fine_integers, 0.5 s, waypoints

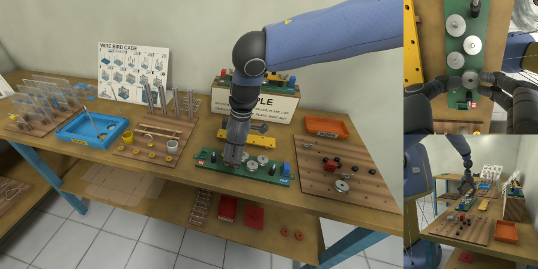R 572 77 57, 0 1 -100, -100 -9 0, 29, tips 0 -28 160, 15 24 160, -15 23 160. Camera 135 27 544, 69 27 -67, 36 -93 0
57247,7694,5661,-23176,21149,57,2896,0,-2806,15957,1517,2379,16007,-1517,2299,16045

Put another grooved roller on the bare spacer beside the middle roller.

57228,7685,4405,-23179,21141,55,1467,0,-1409,15168,1517,1179,15482,-1517,1203,15514
